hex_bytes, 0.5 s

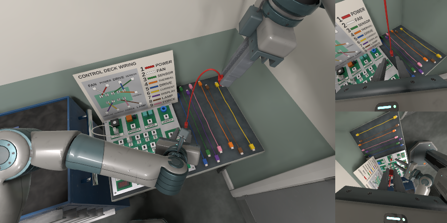R 127 331 278, -26 97 5, -19 0 -98, 15. L 28 611 252, 16 70 70, 97 0 -23, 34. Base. Camera 805, -4 87 49, 100 5 0

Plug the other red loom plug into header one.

800800800800800800FF288D81991E7F67FE80ABC9800800800
